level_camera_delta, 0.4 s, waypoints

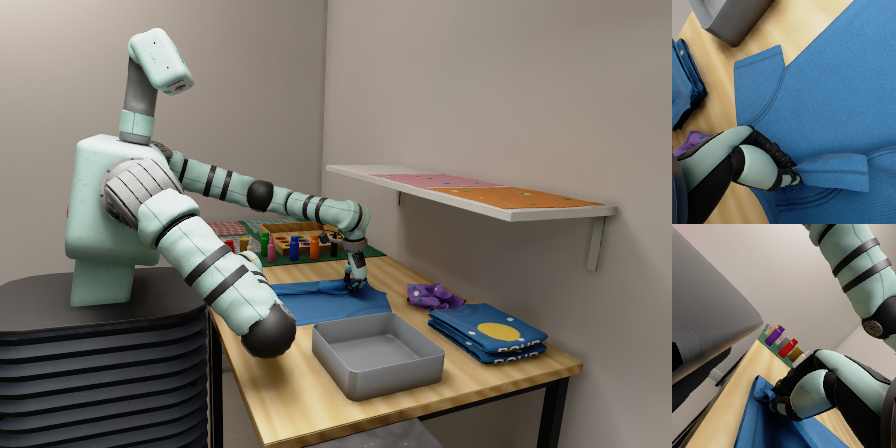R -262 435 1108, -19 88 43, -21 -46 86, 0, tips 12 30 105, 18 41 105, 4 44 107. L 52 426 1158, -25 77 58, -56 -61 56, 0, tips 14 -32 106, 18 -44 106, 5 -41 104. Base. Camera 1242, 1 22 98, 100 -4 0

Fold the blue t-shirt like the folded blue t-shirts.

R499501504503500500501t506534481i496476486m500485491 L492499517506504506500t504463480i498523487m500508496 B500500500
